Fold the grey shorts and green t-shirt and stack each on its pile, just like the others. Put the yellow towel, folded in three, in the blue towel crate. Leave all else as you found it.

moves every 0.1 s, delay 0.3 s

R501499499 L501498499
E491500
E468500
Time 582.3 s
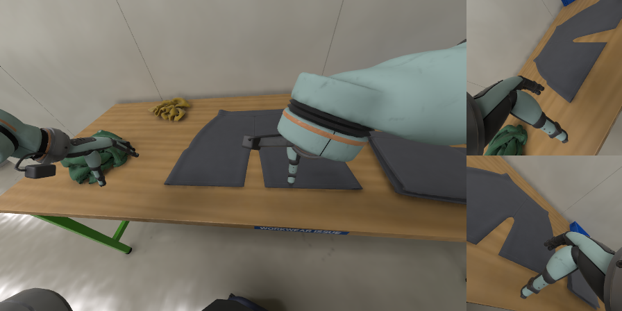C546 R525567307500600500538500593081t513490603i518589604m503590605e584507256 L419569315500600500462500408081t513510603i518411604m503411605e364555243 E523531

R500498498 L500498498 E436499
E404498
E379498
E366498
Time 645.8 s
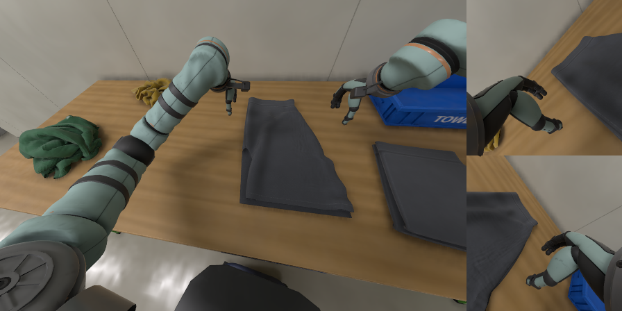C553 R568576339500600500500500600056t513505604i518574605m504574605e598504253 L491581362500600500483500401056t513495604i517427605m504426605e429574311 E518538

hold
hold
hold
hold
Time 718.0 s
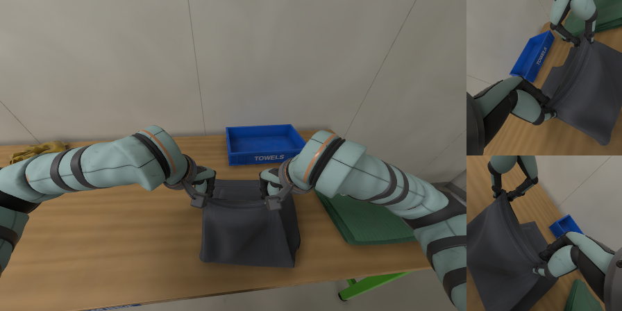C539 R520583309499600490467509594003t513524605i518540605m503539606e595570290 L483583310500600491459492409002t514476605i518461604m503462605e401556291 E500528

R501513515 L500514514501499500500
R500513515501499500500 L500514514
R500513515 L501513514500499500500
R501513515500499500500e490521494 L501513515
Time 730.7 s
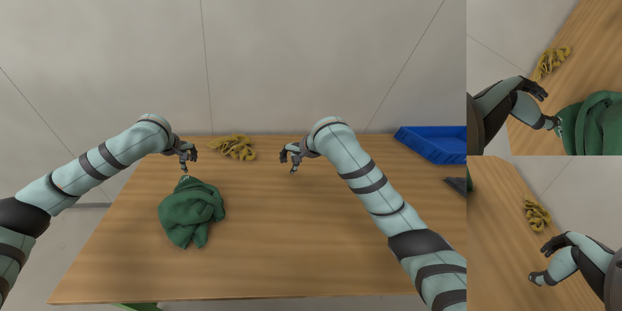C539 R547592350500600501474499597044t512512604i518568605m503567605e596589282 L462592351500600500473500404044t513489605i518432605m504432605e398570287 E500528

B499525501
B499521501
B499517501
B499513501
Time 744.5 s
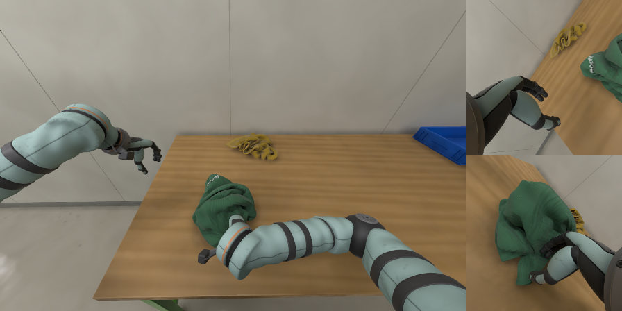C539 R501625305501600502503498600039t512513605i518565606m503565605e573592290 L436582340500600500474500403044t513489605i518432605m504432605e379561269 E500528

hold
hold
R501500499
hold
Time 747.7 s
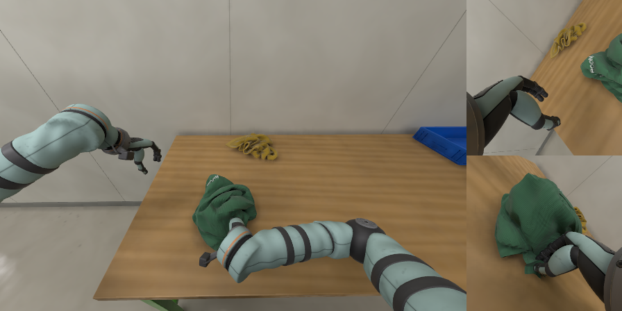C539 R501628305501600503503497600006t513529605i518545606m503549605e574594289 L436582340500600500474500403044t513489605i518432605m504432605e379561269 E500528

Ri500497499m500496499
R501501498t501517495i499491497m501496498
Rt503528490i498485493m501494496
Rt504536483i497480489m501491494
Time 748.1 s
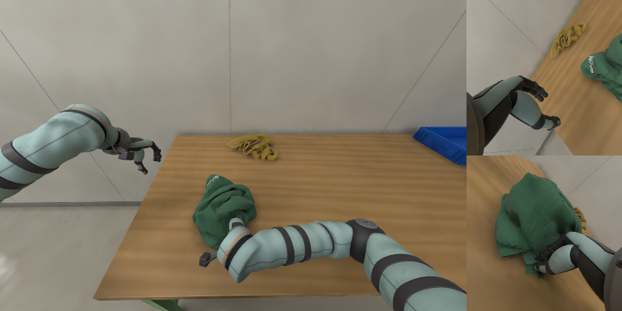C539 R501628306501600503503497600001t512529606i518542606m503544606e574594289 L436582340500600500474500403044t513489605i518432605m504432605e379561269 E500528

Rm500492495
hold
hold
R501500500
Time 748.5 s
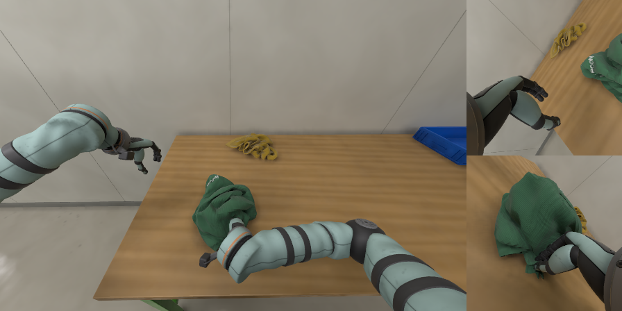C539 R501628305501600503503497600000t512531605i518542605m504542604e574594289 L436582340500600500474500403044t513489605i518432605m504432605e379561269 E500528

hold
R501501499
hold
R501500499
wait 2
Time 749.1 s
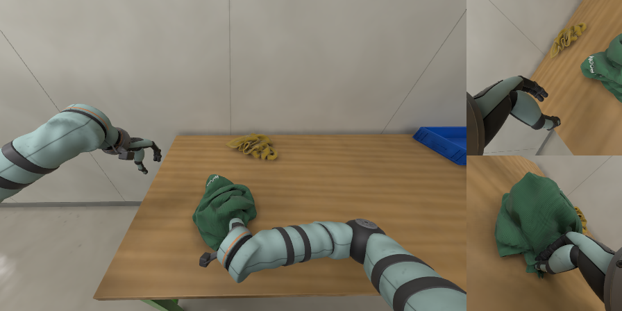C539 R501629305500600503503497600000t512532605i518542606m502541603e574594289 L436582340500600500474500403044t513489605i518432605m504432605e379561269 E500528

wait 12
R502493500
R504487501500499500500
R505482502500498501500
R506477502499497501500
R506475502499497500500
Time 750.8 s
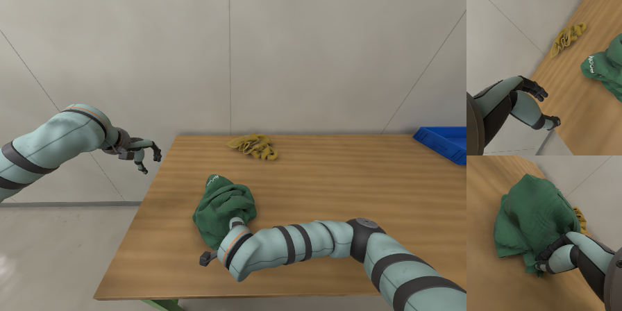C539 R501627306500600502503498600000t512533605i518542606m502541603e574594289 L436582340500600500474500403044t513489605i518432605m504432605e379561269 E500528

R506475502499497500500
R506476503499497500500
R506477503500497500500
R505479502500497500500
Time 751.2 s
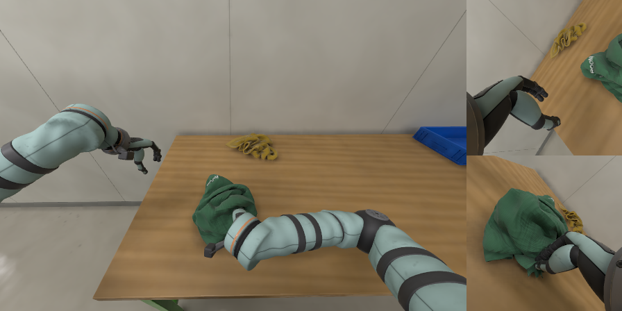C539 R504617307500600501499499600000t512533605i518542605m502541603e577588291 L436582340500600500474500403044t513489605i518432605m504432605e379561269 E500528

R504484501
R502491500
R501496499
hold
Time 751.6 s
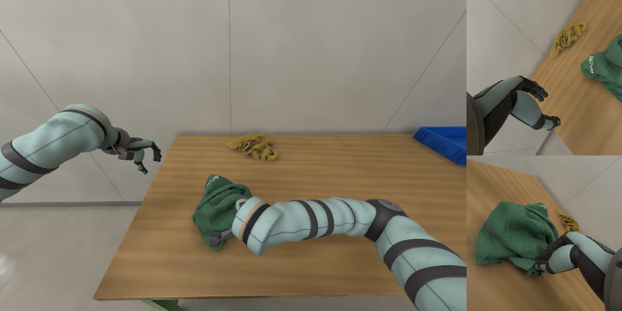C539 R506608308499600500494499600000t512533605i518542605m502541603e580581294 L436582340500600500474500403044t513489605i518432605m504432605e379561269 E500528

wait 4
R502499498
hold
R501498499
hold
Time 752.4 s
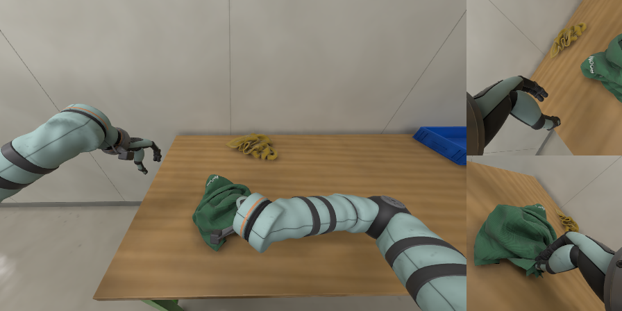C539 R506607309500600500494500600000t512533605i518542606m502541603e580579294 L436582340500600500474500403044t513489605i518432605m504432605e379561269 E500528

hold
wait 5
R502489501501499500500
R504479504502499500500
R505473506503499500500e504487503
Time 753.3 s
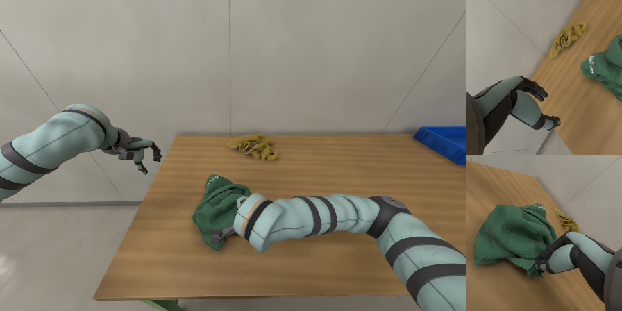C539 R506607309500600500494500600000t512533605i518542606m502541603e580579294 L436582340500600500474500403044t513489605i518432605m504432605e379561269 E500528

R505469506504498501500
R506465507504498501500
R507460509504498500500
R507455510505497500500e505476503
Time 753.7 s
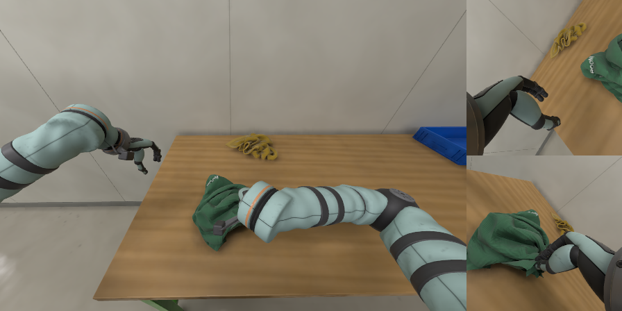C539 R507598311499600504492496600000t512533605i518542606m502541603e581575296 L436582340500600500474500403044t513489605i518432605m504432605e379561269 E500528

R507451510506497501500e505478502
R507450510506497501500e505477501
R507450509506497501500e503477500
R507450509506497501500e502477499
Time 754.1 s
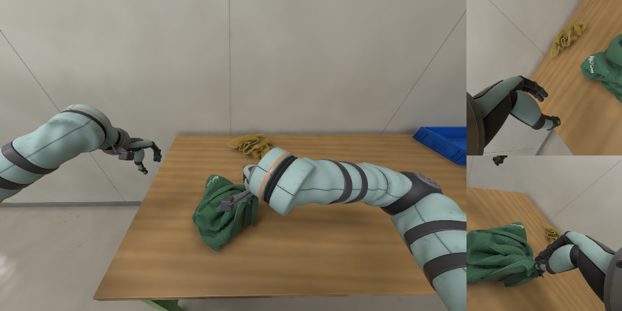C539 R510580316498599511488489599000t512533605i518542606m502541603e584563297 L436582340500600500474500403044t513489605i518432605m504432605e379561269 E500528

R507450509506497500500e500480500
R506449508507498501500e498482500
R506450507507498501500e497483500
R506450507508498501500e496484500
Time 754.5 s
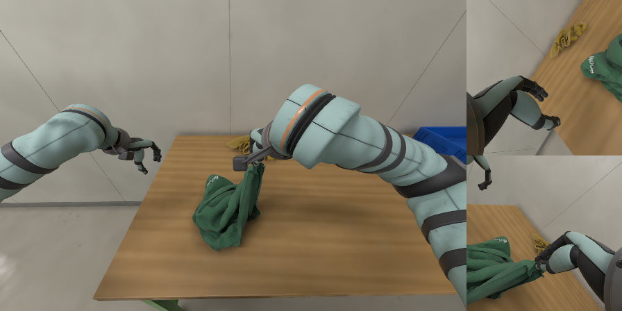C539 R513558321496598519484481597000t511533605i518542605m502541603e586552297 L436582340500600500474500403044t513489605i518432605m504432605e378561269 E500528

R505450507509498502500e494487501
R505450506510498502500e497484499
R505450506510498502500e498480497
R506449505510499503500e493484499
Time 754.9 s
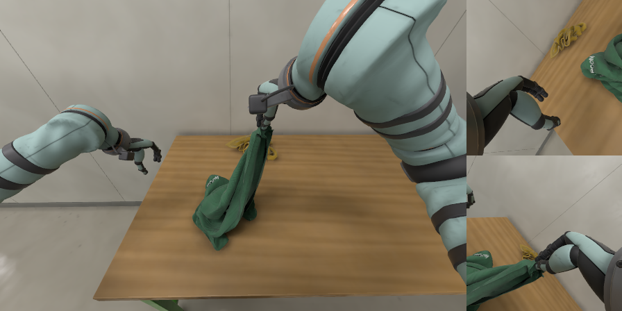C539 R515536325494595530481470593000t511533605i518542605m502541603e585542297 L436582340500600500474500403044t513489605i518432605m504432605e379561269 E500528

R506449505510499503500e488488501
R505450505510498502500e486490502
R504450505509498502500e483489502
R504454504509499502500e484491502
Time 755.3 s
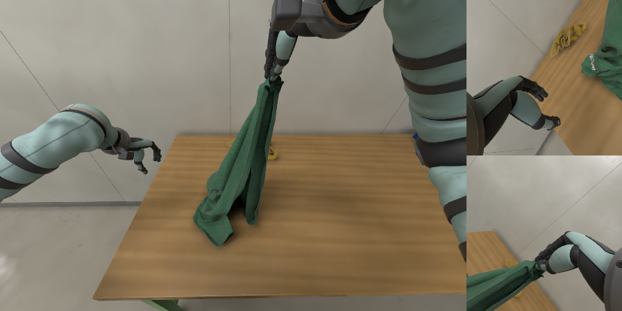C539 R517514329489590543480456588000t511533605i518542605m502541603e583533296 L436582340500600500474500403044t513489605i518432605m504432605e378561269 E500528

R504458503509499502500e485491501
R503463502508499502500
R503466501507499502500
R503472500506499501500
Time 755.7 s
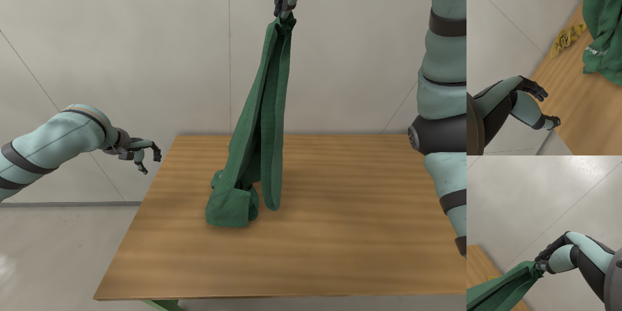C539 R518492332486583553479445581000t511533605i518541605m502541603e577527296 L436582340500600500474500403044t513489605i518432605m504432605e379560269 E500528

R502477500505499501500
R502486500
hold
hold
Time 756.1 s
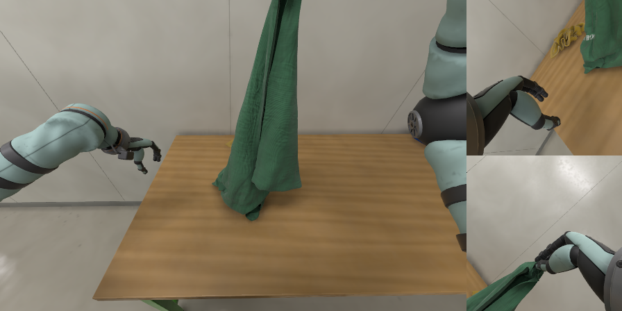C539 R519479333483578560478437575000t511533605i518541605m502541603e572521295 L436582340500600500474500403044t513489605i518432605m504432605e379561269 E500528

hold
hold
hold
hold
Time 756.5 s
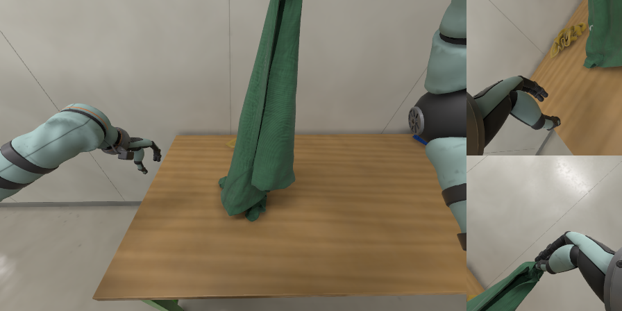C539 R519477334483577561478436574000t511533605i518541605m502541603e571520294 L436582340500600500474500403044t513489605i518432605m504432605e379561268 E500528

R501497498 L501497499
R501493497e502496498 L501493498e501493500
R501488495501500501500e507489494 L501488498e501485498
R501483494e509483492 L501483498e502480497
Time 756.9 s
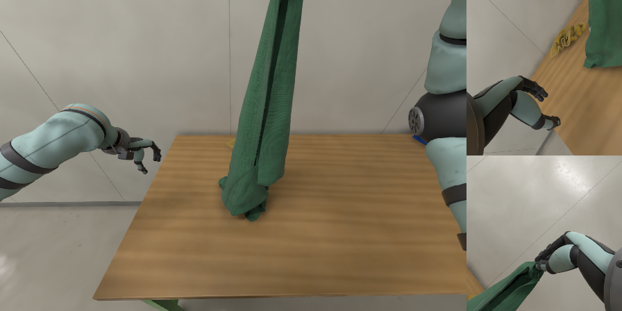C539 R519477334483577561478436574000t511533605i518541605m502541603e571520295 L436582340500600500474500403044t513489605i518432605m504432605e378561268 E500528

R502480495e508479491 L501479497e503477497
R502476497e506476490 L501475497e503474497
R502473498e504474490 L501473499e503474498
R501473499e502475490 L501473500501500500500e504475498
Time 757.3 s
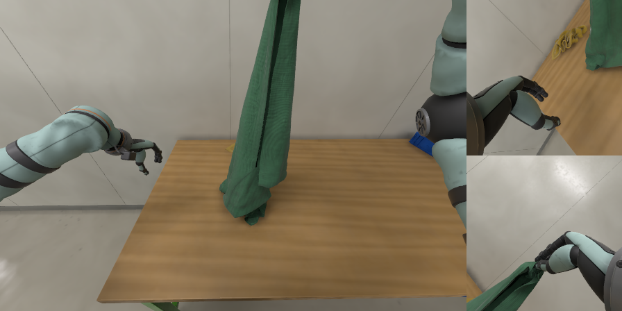C538 R519477336482576562479435573000t511533605i518541605m502541603e573521295 L436582343500600500474500403044t513489605i518432605m504432605e379560270 E500528

R501477500e502478492 L501477500e503477498
R501481499e502482494 L501481499e503481498
R501481499501500500500e501482495 L501481499e504482499
R501480499e502481495 L501480499e504481498
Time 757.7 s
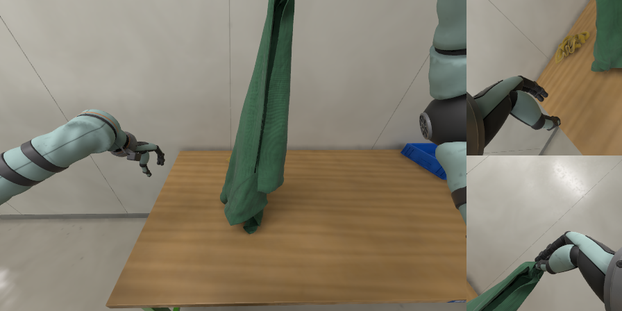C535 R519477341482577562479436574000t511533605i518541605m502541603e575520296 L436582349500600501474501403044t513489605i518432605m504432605e380559275 E500528

R501479498e502480494 L501479498e503479498
R502480498e501481495 L501480498e503480499
R502481499e500483496 L500481499e503482500
R501483499e500484497 L500483500e503484500
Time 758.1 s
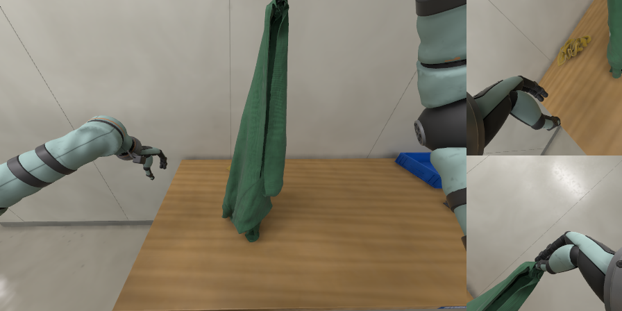C533 R519479346482576562479435573000t511533605i518541605m502541603e576521298 L436584353500600501474501403044t513489605i518432605m504432605e381560278 E500528

R501481499500500500500e500482496 L501481499e504482500
R501480499e500480496 L501480499500500500500e503480500
R501481499e501482497 L501481499e503481500
R502481499e501482497 L501481498e503481500
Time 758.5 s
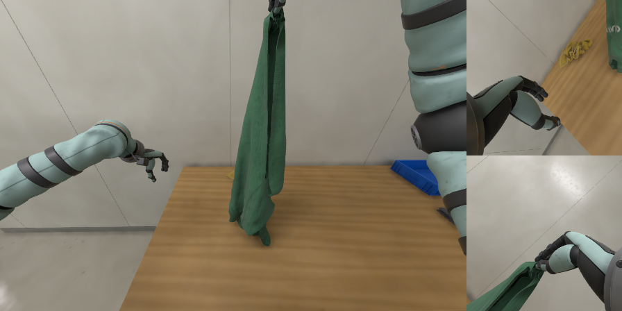C532 R519480350482576562479435573000t511533605i518541605m502541603e576521299 L436584357500600501474501403044t513489605i518432605m504432605e381560281 E500528

R501480498e500481497 L501480498e503481500
R501480499500500500500e500481497 L501480499e503481500
R501480500e500480497 L501479500e503480501
R501481499e501482498 L501481499499500500500e503481501
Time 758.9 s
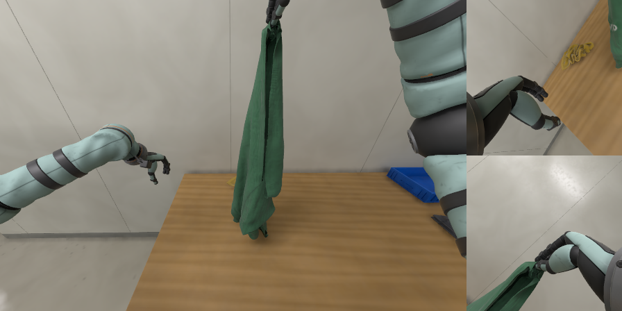C530 R519481354482576562479435573000t511533605i518541605m502541603e577521300 L436586360500600501474501403044t513489605i518432605m504432605e382560283 E500528

R502480499e501481498 L501480499e502480500
R502480499e501480498 L501480499e502479500
R501481499e501481498 L501481499e501481500
R501484498e502483499 L501484499e501483499
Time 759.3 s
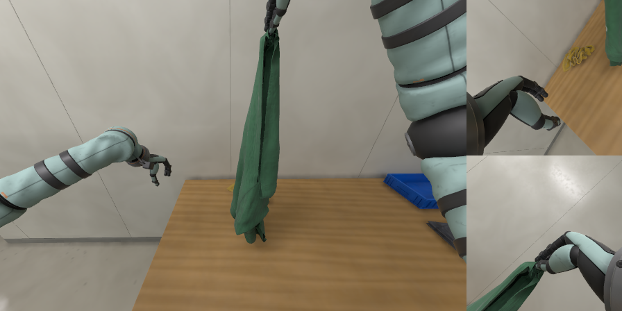C529 R519482356482576562479436573000t511533605i518541605m502541603e577522301 L436587363500600500474500403044t513489605i518432605m504432605e383561285 E500528

R501489498e503487500 L501489498e501487499
R501494499e502493500 Le501493500
L501498499
hold
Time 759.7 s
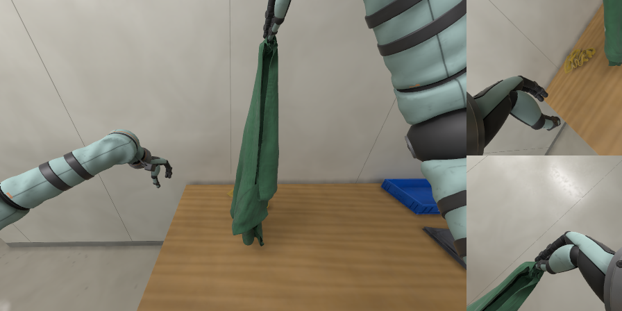C529 R519483358482576562479436573000t511533605i518541605m502541603e578522302 L436588364500600500474500403044t513489605i518432605m504432605e384560286 E500528

hold
hold
hold
hold
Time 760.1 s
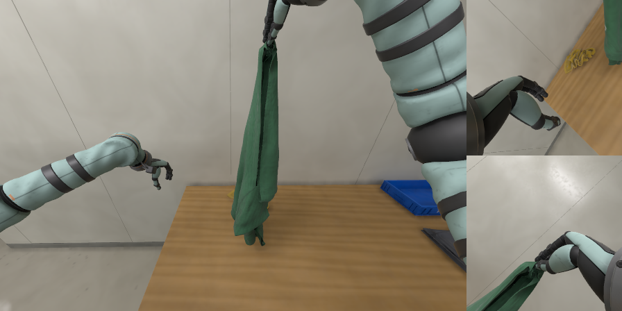C529 R519485359482577562479436573000t511533605i518541605m502541603e579522302 L436590364500600500474500403044t513489605i518432605m504432605e383560286 E500528

hold
hold
hold
hold
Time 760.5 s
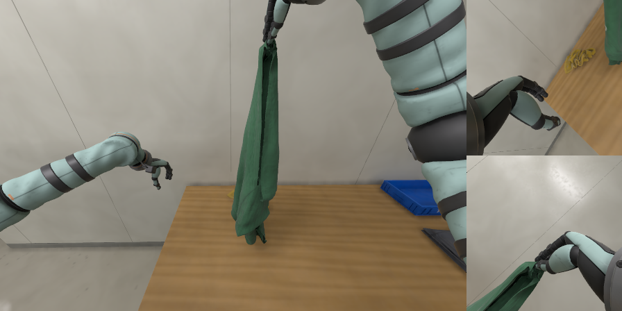C529 R519484358482576562479436573000t511533605i518541605m502541603e579522302 L436589364500600500474500403044t513489605i518432605m504432605e383560286 E500528

hold
hold
hold
hold
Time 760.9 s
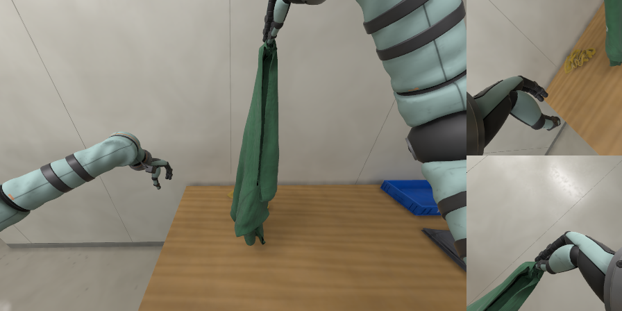C529 R519484358482576562479436573000t511533605i518541605m502541603e579522302 L436589364500600500474500403044t513489605i518432605m504432605e383560286 E500528

hold
hold
hold
hold
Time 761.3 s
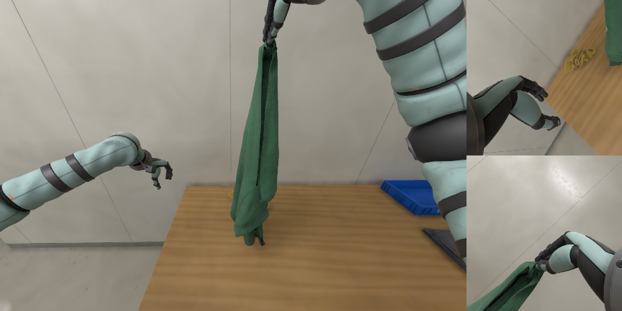C529 R519484358482576562479436573000t511533605i518541605m502541603e579522302 L436589364500600500474500403044t513489605i518432605m504432605e383560286 E500528

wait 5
R501498498500501500500 L500501498501499498500t500506500i500494500m500495500
R500498498501503500500 L500505498502498495500t500511500i500489500m500489500
R499497498502504500500 L500508498503497494500t500512500i500488500m500488500
R498497497502504500500 L500509497504496493500
R498497497502504501500 L500510497504496492500
